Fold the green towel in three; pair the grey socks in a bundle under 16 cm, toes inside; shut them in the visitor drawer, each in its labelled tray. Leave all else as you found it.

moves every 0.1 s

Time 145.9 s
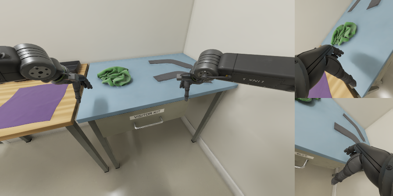C541 R544579353500600500505500600080t513490603i518589604m503590605r489590602l476588586e604531284 L432573344500600500495500400080t513510603i518411604m503410605r489410602l476412586e385517260 E503540

R500499499 L500499499
R500498499 L500498499
R500495499e499496501 L500495499e501495501
R500491499e500491501 L500490499e501490501
R500485499e500486501 L501485499e500485501
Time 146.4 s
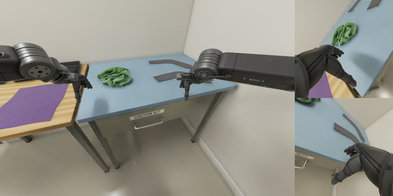C541 R544579353500600500505500600080t513490603i518589604m503590605r489590602l476588586e604531284 L432573344500600500495500400080t513510603i518411604m503410605r489410602l476412586e385517260 E503540

R501481499e500481501 L501481499e500481502
R501476499e500477500 L500476499e501477501
R501472499e499475500 L500472499e501474500
R500469499e499474500 L500469499e501473500
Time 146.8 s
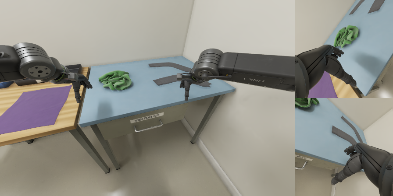C541 R544578353500600500505500600080t513490603i518589604m503590605r489590602l476588586e604531284 L432572344500600500495500400080t513510603i518411604m503410605r489410602l476412586e385517260 E503540

R500470499e499474500 L501469499e501473500
R500473499e499475501 L501472499e501474501
R500474499e499476501 L500474499e501475501
R500476499e500476501 L500476499e500476501
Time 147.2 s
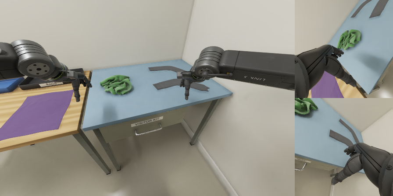C541 R544577353500600500504500600080t513490603i518589604m503590605r489590602l476588586e604529284 L432571344500600500495500400080t513510603i518411604m503410605r489410602l476412586e386516260 E503540

R501475499e500476501 L500475499e500475501
R501474499e500475501 L501474498e500474501
R501473499e500474500 L501473499e501473501
R500474499e499475501 L501474499e501474501
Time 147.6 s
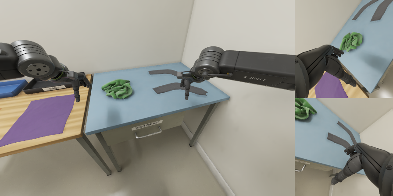C541 R544577353500600500505500600080t513490603i518589604m503590605r489590602l476588586e604531284 L432571344500600500495500400080t513510603i518411604m503410605r489410602l476412586e385517260 E503540

R500475499e499476501 L500475499e501475501
R500476499e499476501 L500476499e500476501
R500476499e500476501 L500476499e500476501
R500475499e500475501 L500475499e500475501
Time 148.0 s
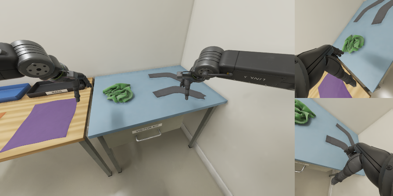C541 R544577353500600500505500600080t513490603i518589604m503590605r489590602l476588586e604530284 L432571344500600500495500400080t513510603i518411604m503410605r489410602l476412586e385517260 E503540

R501475499e500475501 L500475498e501474501
R501474499e500475500 L501474498e501474501
R501475498e500476500 L501475499e501475501
R500476498e500477501 L501476499e501476502
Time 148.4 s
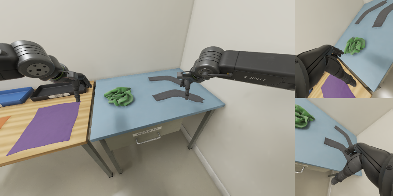C541 R544577353500600500505500600080t513490603i518589604m503590605r489590602l476588586e604530284 L432571343500600500495500400080t513510603i518411604m503410605r489410602l476412586e386517260 E503540

R500476499e499476501 L500475499e500476502
R500475499e499475501 L500475499e500475501
R500474499e499475501 L500473499e501474501
R500474499e500476501 L500474499e501474501
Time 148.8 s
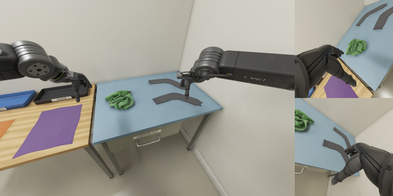C541 R544578353500600500505500600080t513490603i518589604m503590605r489590602l476588586e604529284 L432572344500600500495500400080t513510603i518411604m503410605r489410602l476412586e385516260 E503540

R501475499e500476501 L501474498e501474501
R501475499e500475501 L501475498e501475501
R501475499e500475500 L501475499e501475501
R500475498e499476501 L500475499e501476502
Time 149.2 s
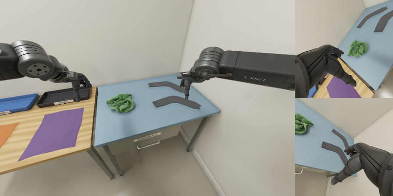C541 R544578353500600500505500600080t513490603i518589604m503590605r489590602l476588586e604530284 L432571343500600500495500400080t513510603i518411604m503410605r489410602l476412586e385517260 E503540

R500476498e500477501 L500476499e500476502
R500479499e500477502 L500479499e500476502
R500484499e500480502 L500484499e500479503
R500489499e500487501 L500489499e500485502
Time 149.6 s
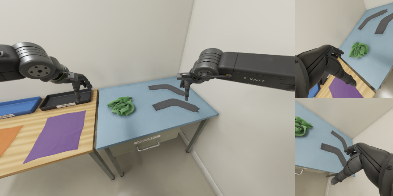C540 R544579353500600500505500600080t513490603i518589604m503590605r489590602l476588586e604531284 L432573344500600500495500400080t513510603i518411604m503410605r489410602l476412586e385517260 E503540

L500494498
R501496499
hold
L501498499
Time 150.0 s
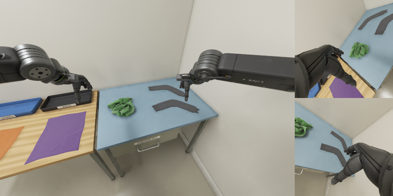C541 R544579353500600500505500600080t513490603i518589604m503590605r489590602l476588586e604531284 L432573343500600500495500400080t513510603i518411604m503410605r489410602l476412586e385518260 E503540

hold
hold
hold
L496500498
L487504497501499501500
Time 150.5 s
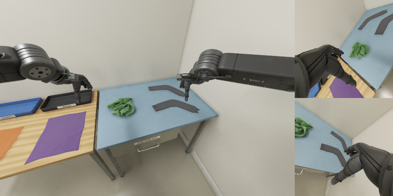C541 R544579353500600500505500600080t513490603i518589604m503590605r489590602l476588586e604531284 L431573343500600500495500400080t513510603i518411604m503410605r489410602l476412586e385518260 E503540

L473510495501498501500
L461519492
L453531489500498501500
L454545486499500501500e473560479
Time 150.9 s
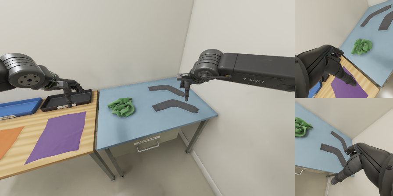C541 R544579353500600500505500600080t513490603i518589604m503590605r489590602l476588586e604531284 L419580342499600501497501400080t513510603i518411604m503410605r489410602l476412586e378528254 E503540

L464558484498502501500e476574482
L482569484497506500500e483582488
L505574487496511499500e493586497
R501500499 L528573490497516499500e504588506
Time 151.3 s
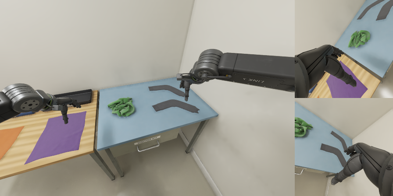C540 R544579353500600500505500600080t513490603i518589604m503590605r489590602l476588586e605531284 L410599337500600498493498400080t513510603i518411604m503410605r489410602l476412586e372556249 E503540

L549565494499520499500e513587513
L562554497500521500500
L567540500502521500500
L564527501503519500500
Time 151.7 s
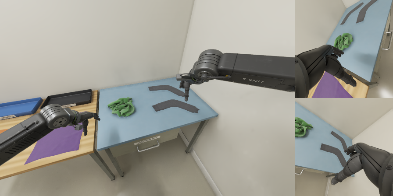C541 R544579353500600500505500600080t513490603i518589604m503590605r489590602l476588586e604531284 L430623336500600496467497406080t513510603i518411604m503410605r489410602l476412586e377584255 E503540

L552517500504515500500
L535509499503510500500
L518503499
L506500499
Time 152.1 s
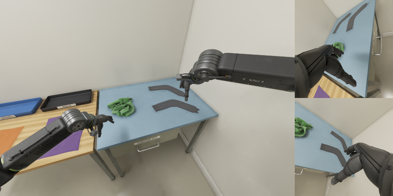C541 R544579353500600500505500600080t513490603i518589604m503590605r489590602l476588586e604531284 L444628336499600500454499411080t513510603i518411604m503410605r489410602l476412586e383594260 E503540

L501499499500501499500
hold
hold
hold
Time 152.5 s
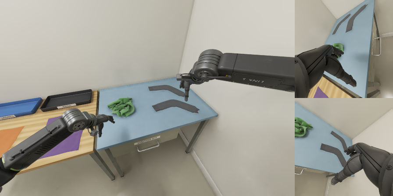C541 R544579353500600500505500600080t513490603i518589604m503590605r489590602l476588586e604531284 L444628336500600500453500412080t513510603i518411604m503410605r489410602l476412586e384595260 E503540

R497501498499500503500
R488506494497501509500
R473512489493502519500
R456516482487504532500
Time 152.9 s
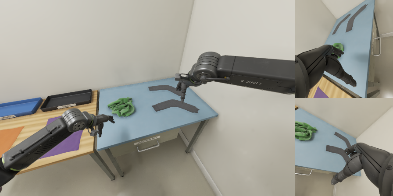C540 R539581352490599496505504600080t513490603i518589604m503590605r489590602l476588586e604533285 L444628336500600500453500412080t513510603i518411604m503410605r489410602l476412586e384595260 E503540

R441515476480508545500
R430508471472513556500e502532509
R425494469463519566500
R429477474453526574500
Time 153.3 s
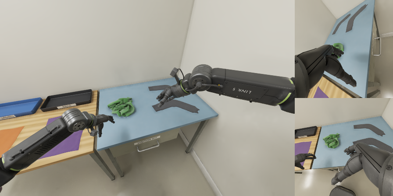C541 R513584342433570475506539592080t513490603i518589604m503590605r489590602l476588586e605544288 L444628336500600500453500412080t513510603i518411604m503410605r489410602l476412586e384594260 E503540

R444460486441533580500
R468448504431537584500
R499443523423539585500
R533450541419538585500
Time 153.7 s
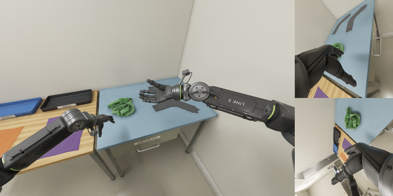C541 R499561344412454511460585533080t513490603i518589604m503590605r489590602l476588586e607562288 L444628336500600500453500412080t513510603i518411604m503410605r489410602l476412586e384594260 E503540

R564471553416538584500
R586503556414538583500
R598539550414538581500
R599570533417538578500e508549461
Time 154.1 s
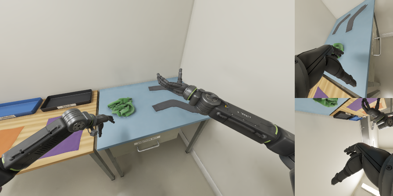C541 R531564366494463593403523503080t513490603i518589604m503590605r489590602l476588586e611580278 L444628336500600500453500412080t513510603i518411604m503410605r489410602l476412586e384594260 E503540

R592591510420538573500e507544458
R578602486424538566500e507536458
R562601465429536558500e506527459
R547592449435535550500e506520462
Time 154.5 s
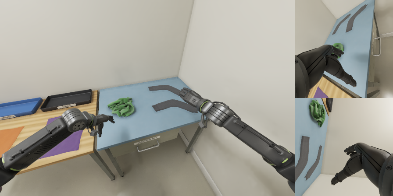C541 R558602361526561575420470552080t513490603i518589604m503590605r489590602l476588586e614593263 L444628336500600500453500412080t513510603i518411604m503410605r489410602l476412586e383595260 E503540

R534578440442532541500e506514465
R522562438449528533500e505510470
R514545442457523525500e504506476
R509531451465518519500e503504481
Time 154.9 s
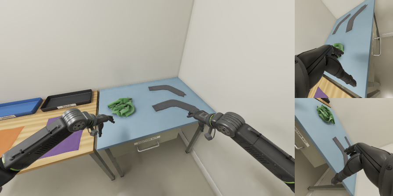C540 R565623341511596524451484585080t513490603i518589604m503590605r489590602l476588586e616597251 L444628336500600500453500412080t513510603i518411604m503410605r489410602l476412586e383595260 E503540

R505520463475513513500e501503487
R503511476484508507500e500502493
hold
R500501495497501501500
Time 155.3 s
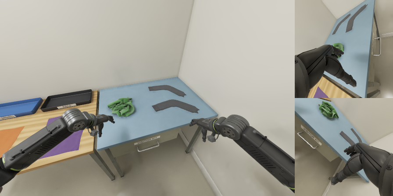C540 R566628330500600501462499593080t513490603i518589604m503590605r489590602l476588586e617597247 L444628336500600500453500412080t513510603i518411604m503410605r489410602l476412586e384595261 E503540

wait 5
R500499498
hold
hold
hold
hold
Li499500500m500507500r500502500
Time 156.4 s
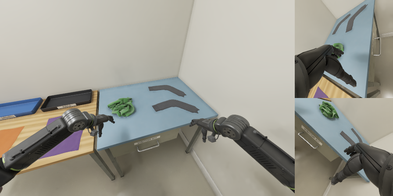C540 R566628330500600500462500593080t513490603i518589604m503590605r489590602l476588586e617597247 L444628336500600500453500412080t513510603i518411604m503410605r489410602l476412586e384595260 E503540

Li497500500m500525495r500521501l501508504
Li496500500m501545478r501546487l503534504
Li496500500m502544461r502551465l506553486
Lm501527463r502534454l505545465
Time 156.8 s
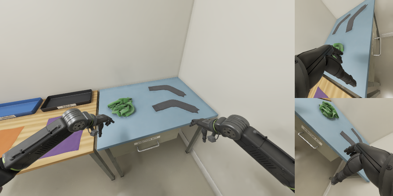C540 R566628330500600500462500593080t513490603i518589604m503590605r489590602l476588586e617597247 L444628336500600500453500412069t513510603i515411604m505446593r490444598l478434592e384595260 E503540

Lm500509479r501512467l503522463
Lm501502494r501502488l500503478
Lm500500498r500500498l500500493
Lr500500498
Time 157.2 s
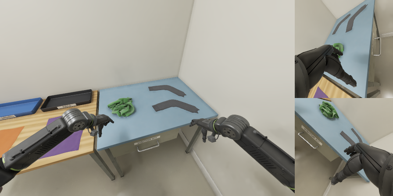C540 R566628330500600500462500593080t513490603i518589604m503590605r489590602l476588586e617597247 L444628336500600500453500412060t513511603i513412604m505463564r492467558l482468554e384595260 E503540

Ri499500500m500493500r500498500 Ll500500497
Ri497500500m500474495r500479500l501491504 Ll501500498
Ri496500500m501455478r501453487l503466504 Lr500500499
Ri496500500m502456461r502449465l506448486 Ll500499499
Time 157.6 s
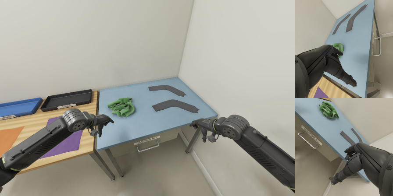C540 R566628330500600500462500593069t513490603i515589604m504553593r490556597l478566591e617597247 L444628336500600500453500412060t513511603i513412604m505463563r492466556l482468551e384595260 E503540

Rm501473463r502467457l505456465
Rm500491479r501488469l503478463
Rm501498492l501496478
hold
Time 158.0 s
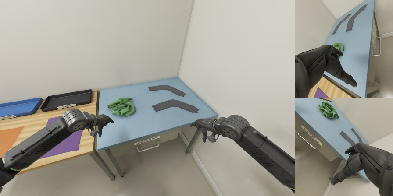C540 R566628330500600500462500593060t513489603i513588604m505537564r491534559l482532554e617597247 L444628336500600500453500412060t513511603i513412604m505463563r492466556l482467550e384595260 E503540

Rr500500498 B501500501
Rl500500498 B506500505
Rr500500498 B515499512
Rr500500498 B526499520
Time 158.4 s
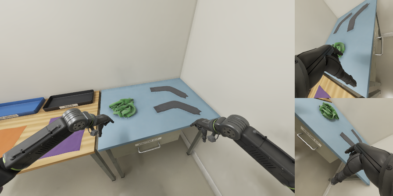C540 R566628331500600500462500593060t513489603i513588604m506536563r491533557l482532551e617598247 L444628337500600500453500412060t513511603i513412604m505463563r492466556l482467550e384595262 E503540

Rl500500499 B536499527
Rl500500499 B543499533
B549499538
B554499542
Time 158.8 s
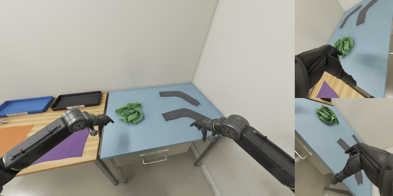C540 R566628330500600500462500593060t513489603i513588604m506536563r491533556l482532551e617597243 L444628337500600500453500412060t513511603i513412604m505463563r492466556l482467550e384595260 E503540

B556499543
L499500499 B556499543
B554499542
B550499539
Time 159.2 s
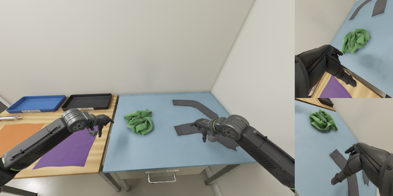C541 R566628330500600500462500593060t513489603i513588604m506536563r491533556l482532550e617597242 L444629336500600499453500412060t513511603i513412604m505463563r492466556l482467550e384595259 E503540

B544499535
B537499529
B528499522
B518499514
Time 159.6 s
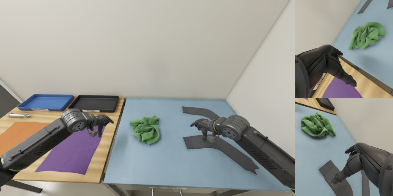C541 R566628329500600500462500593060t513489603i513588604m506536563r491533556l482532550e617597246 L444629335500600499453500412060t513511603i513412604m505463563r492466556l482467550e383594259 E503540

B508499506
hold
hold
hold
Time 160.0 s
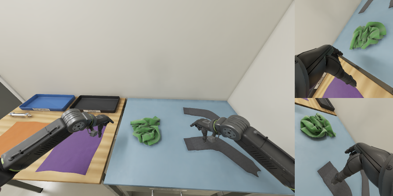C540 R566628330500600500462500593060t513489603i513588604m506536563r491533556l482532550e617597247 L444628336500600500453500412060t513511603i513412604m505463563r492466556l482467550e383594261 E503540

hold
hold
hold
hold
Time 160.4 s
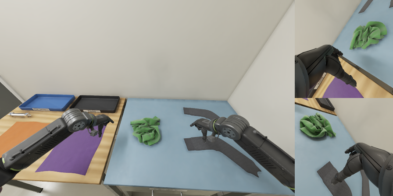C541 R566628330500600500462500593060t513489603i513588604m506536563r491533556l482532550e617597247 L444628336500600500453500412060t513511603i513412604m505463563r492466556l482467550e384595260 E503540

hold
hold
hold
E500501
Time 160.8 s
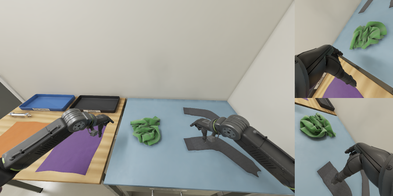C540 R566628330500600500462500593060t513489603i513588604m506536563r491533556l482532550e617597247 L444628336500600500453500412060t513511603i513412604m505463563r492466556l482467550e384595260 E503540

E497513
E492530
E489541
E491535
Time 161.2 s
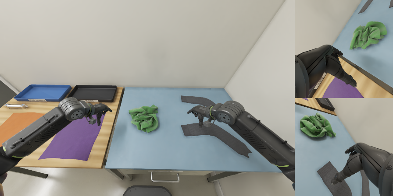C547 R563626333500600500459500591060t513489603i513588604m506536563r491533556l482532550e616595252 L441626336500600500456500410060t513511603i513412604m505463563r492466556l482467550e383592258 E501547

hold
hold
hold
hold
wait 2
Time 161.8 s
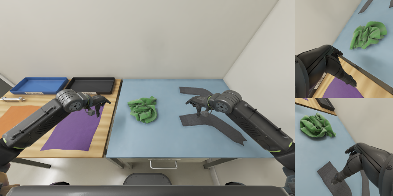C550 R562625334500600500458500591060t513489603i513588604m506536563r491533556l482532550e616594254 L440625335500600500457500410060t513511603i513412604m505463563r492466556l482467550e382592257 E500550

R490503509500497500500t500502501i500498501 L505503506501505501500t500498501i500502501
R480507519500495500500t500507501i500493501 L511507515502510501500t500493501i500507501
R470512530500493500500t500512501i500488501 L516512523502514502500t500488501i500512501
R464514536500491500500t500512501i500488500 L518514528503517502500t500488501i500512500
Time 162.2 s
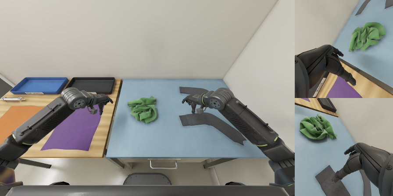C550 R556628340500600500454500589051t513494604i513580606m506536563r491533556l482532550e610599261 L443628340499600501448500414051t513506604i513420606m505463563r492466556l482467550e386595261 E500550

R461515539501490500500i500489500 L520515529503518502500i500511500
R460514539501490500500t500504499i500489500 L521515529504519502500t500496499i500511500
R460514538501490500500t500503498i500489500 L521515529504519503500t500497498i500512500
R460515538501490500500t500508499i500496500 L521515529504519503500t500492499i500511500
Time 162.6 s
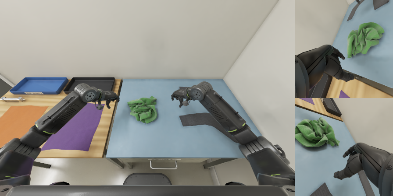C550 R543633354500600499443501582034t513504605i513566606m506536563r491533556l482532550e597604275 L450633351497600505430501429035t513496605i513434606m505463563r492466556l482467550e394599271 E500550

R460515539501489500500t500510500i500496500 L521515529504519503500t500490500i500505500
R459515539501490500500t500507500i500499500 L520515530504519502500t500489500i500505500
R460515539501490500500t500509500i501486498m500500499r500501499l500501499 L520515530504519502500t500489500
R460515539501490500500t499500500i500498500m500501500 L520515529504519502500t500492499i501512497m500500499r500500499l501500499
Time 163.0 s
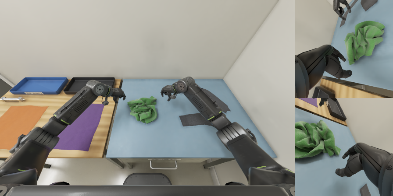C550 R530638366500600499434501575024t513513605i513563605m506536563r491533556l482532550e581604288 L456639360495599509417501445021t513486605i513440606m505463563r492466556l482467550e404600281 E500550

R460515539502490500500t500501500i500499500 L521515529504519503500t499500500i500501500r500500499l501500500
R461514538502490500500t500501500i499506501l501500500 L520514528504518503500t499498500r500499500
R466512533502492501500 L518512525504516503500t501487497i501510497m500500499r500500499l500500499
R473509526501494500500 L514509519503513502500t500499500i499498500m500500501r500500501l500501500
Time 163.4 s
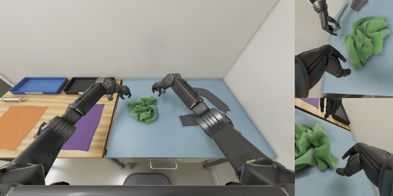C550 R516644381500600499425501566021t513515605i513561606m506537563r491534555l482533550e562597300 L463644371495599514406500465015t512481604i513444605m505463562r492466555l482467550e416599292 E500550

R484505514501496500500 L509505511502508501500t500501500m500500501
R493501505 Lr500500501l500500501
Lt500502501
hold
